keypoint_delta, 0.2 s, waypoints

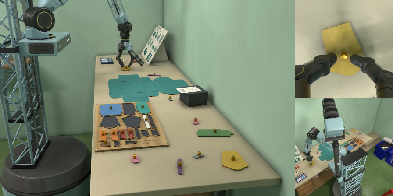R -162 555 2153, 0 100 0, 99 0 -13, 23, tips 0 -25 176, 30 125 157, 0 22 178, -30 125 157. Base. Camera 582, 0 36 93, 100 0 0

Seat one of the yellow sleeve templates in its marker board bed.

R499507500510499498492499501t500505500i500500500m500495500r500499500 B500500500
